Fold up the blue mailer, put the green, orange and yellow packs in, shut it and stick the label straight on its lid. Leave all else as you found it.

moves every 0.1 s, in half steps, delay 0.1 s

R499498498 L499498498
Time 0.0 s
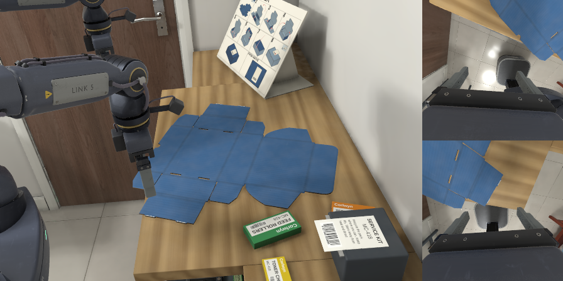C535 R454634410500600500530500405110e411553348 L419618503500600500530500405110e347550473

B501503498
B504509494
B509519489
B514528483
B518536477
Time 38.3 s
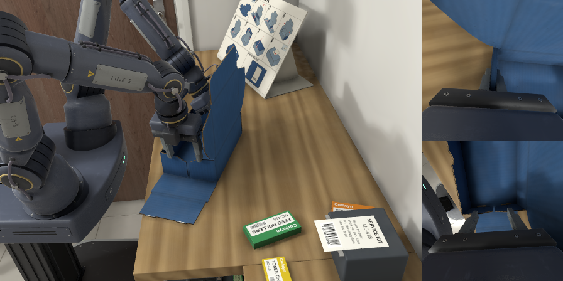C535 R471650446506598517595500468066e412554395 L499662496552583482468500405009e426551527

hold
L503520501497500499508
hold
hold
hold
R498468501500500500497 L504514498498500496500
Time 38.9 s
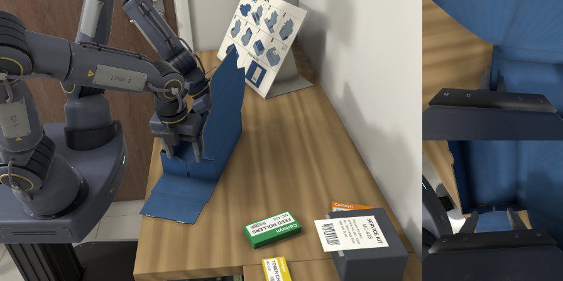C535 R471650446506598517595500468066e412554395 L498663496550585483468500405009e427552529

R499440498498504501500 L504510498
R493454479497528504500
R486490456497556506500
R481510438498570508497
R480518432496572509500
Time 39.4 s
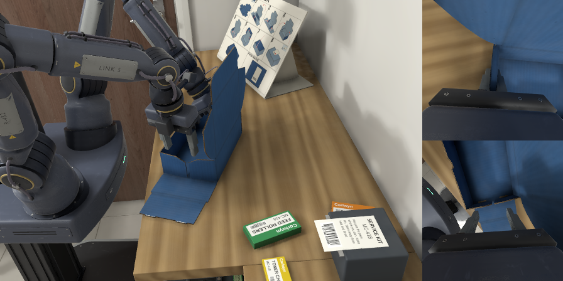C535 R469642439507599513582502442060e402551395 L498664496550585483468500405009e427552529

R478522433496570509497
R477522431495572507500
R479520430495572507497
R479520430496572509500
R478522437496570509497
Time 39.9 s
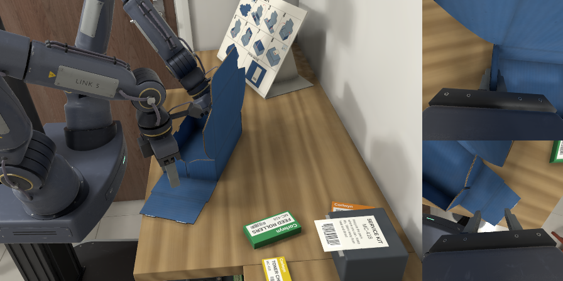C535 R463648420505600505527504404054e396550395 L498664496550585483468500405009e427552529

R479528443495568507500
R484542452497564506497
R486550460497556506500
R490534476497534504497
hold
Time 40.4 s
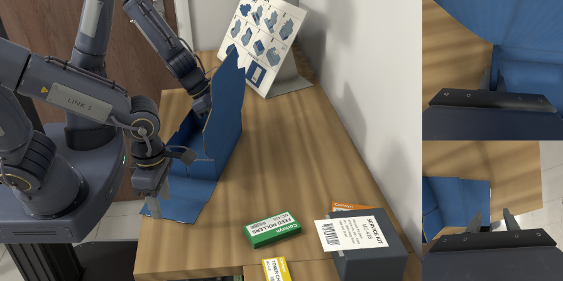C535 R458658407500600500470500405045e398551394 L498664496550585483468500405009e427552529

R498500501500500500497
hold
R500500500500500500497
hold
R498498501500500500497
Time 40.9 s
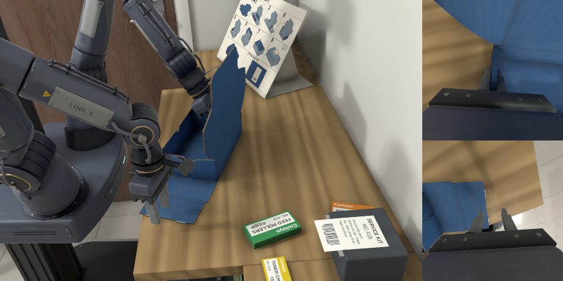C535 R458659406500600500468500405039e399551394 L498664496550585483468500405009e427552529

hold
R498500501500500500497
R500500500
R500500500500500500497
hold
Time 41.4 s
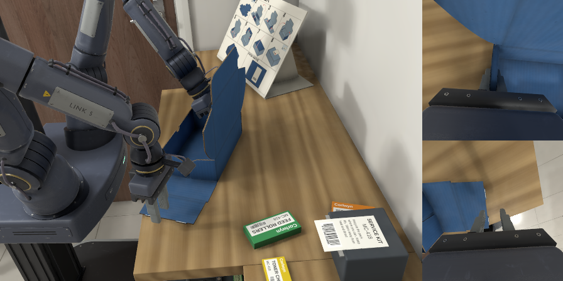C535 R458658406500600500468500405030e399551394 L498664496550585483468500405009e427552529

R498500501500500500497
hold
R500498500500500500497
hold
R498500501499500498497
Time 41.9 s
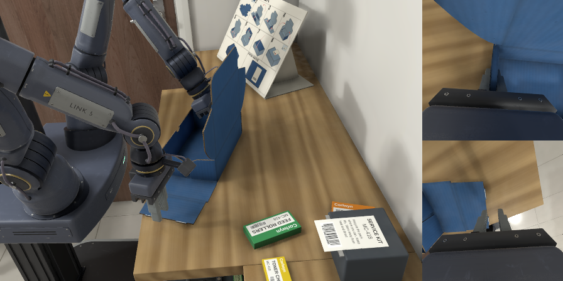C535 R458658406500600500468500405024e399551394 L498664496550585483468500405009e427552529

R498500501
R498500501500500500497
hold
R500498500500500500497
R500498500
